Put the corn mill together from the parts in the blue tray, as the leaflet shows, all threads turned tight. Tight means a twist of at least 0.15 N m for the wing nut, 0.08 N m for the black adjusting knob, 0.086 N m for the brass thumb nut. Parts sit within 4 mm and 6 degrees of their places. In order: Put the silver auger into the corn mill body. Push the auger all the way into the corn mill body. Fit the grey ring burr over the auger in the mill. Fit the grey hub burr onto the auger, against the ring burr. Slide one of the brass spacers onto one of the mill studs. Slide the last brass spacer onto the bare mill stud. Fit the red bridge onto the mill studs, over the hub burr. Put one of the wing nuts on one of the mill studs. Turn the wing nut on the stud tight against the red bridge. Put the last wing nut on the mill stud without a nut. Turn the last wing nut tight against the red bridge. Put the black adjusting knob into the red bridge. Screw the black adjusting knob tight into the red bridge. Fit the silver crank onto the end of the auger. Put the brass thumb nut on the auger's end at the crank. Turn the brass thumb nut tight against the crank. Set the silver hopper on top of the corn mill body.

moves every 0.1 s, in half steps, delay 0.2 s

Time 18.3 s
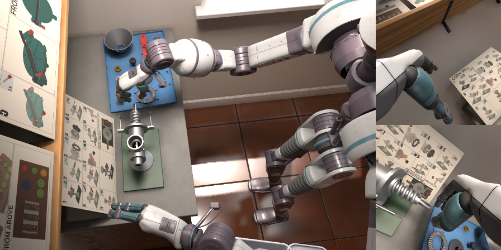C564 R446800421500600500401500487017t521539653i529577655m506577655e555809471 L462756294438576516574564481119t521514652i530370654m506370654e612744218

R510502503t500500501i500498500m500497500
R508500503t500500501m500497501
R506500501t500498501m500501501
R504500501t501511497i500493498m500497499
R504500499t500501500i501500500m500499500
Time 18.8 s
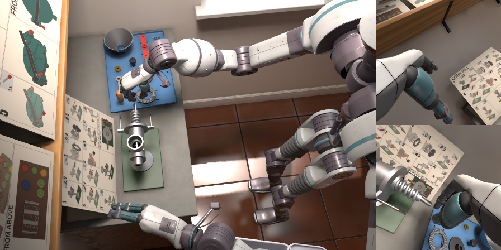C564 R448800421500600500401500487013t522541653i529575654m506575654e557810472 L462756294438576516574564481119t521514652i530370654m506370654e612744218

Rt500505499i500497499m500497499
Rt499495502i500503502m500501501
Ri500502501
hold
R500500498
R499500496
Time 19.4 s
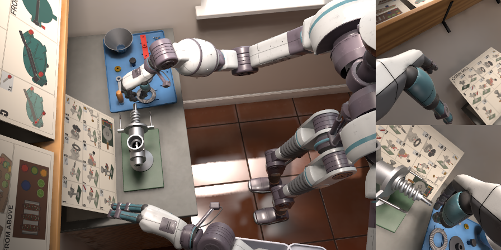C564 R449801421500600500401500487011t521542653i530574655m506574655e557810472 L462756294438576516574564481119t521514652i530370654m506370654e612744218

R499500492
R499500490
R498500488
R500500488
R500500488
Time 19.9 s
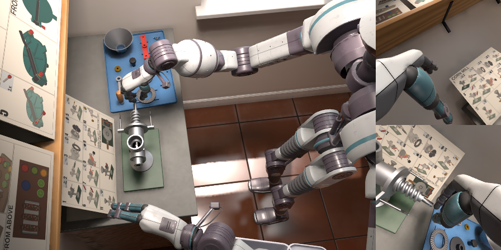C564 R449800420500600500401500487011t521542654i530574655m506574655e556810471 L462756294438576516574564481119t521514652i530370654m506370654e612744218

R501500490
hold
R499502494
R501502492
R501500490
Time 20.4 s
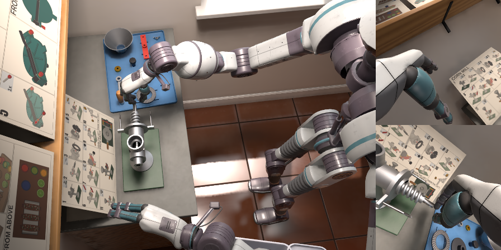C564 R449800418500600500401500487011t521542654i530574654m506574655e556810470 L462756294438576516574564481119t521514652i530370654m506370654e612744218

R503500490
R502500488
R502502486
R502502486
R502502486i501501501
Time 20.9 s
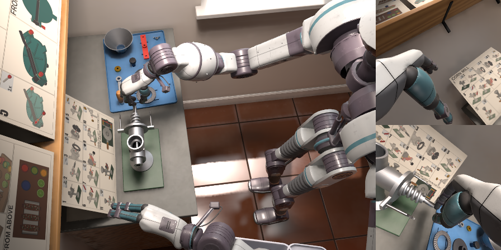C564 R449800415500600500401500487011t521542654i529574654m506574655e555810468 L462756294438576516574564481119t521514652i530370654m506370654e612744218

R502502486
R502502484
R502502486
R502498488
R502498488i500501500
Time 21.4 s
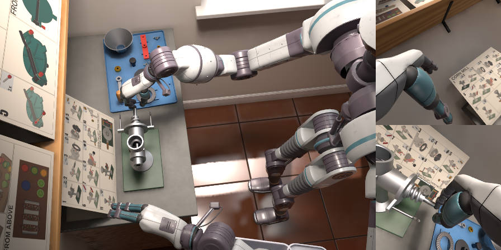C564 R449801412500600500401500487012t521542654i530574655m506574655e555811466 L462756294438576516574564481119t521514652i530370654m506370654e612744218

R500500486i500500499
R500500486i500500499
R502500486
R502498488
R500498488
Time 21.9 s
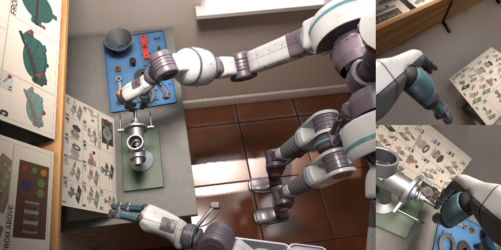C564 R450801409500600500401500487012t521542654i530574654m506574655e555811465 L462756294438576516574564481119t521514652i530370654m506370654e612744218

R500498488
R500500488
R502500486
R502500488
R502500488
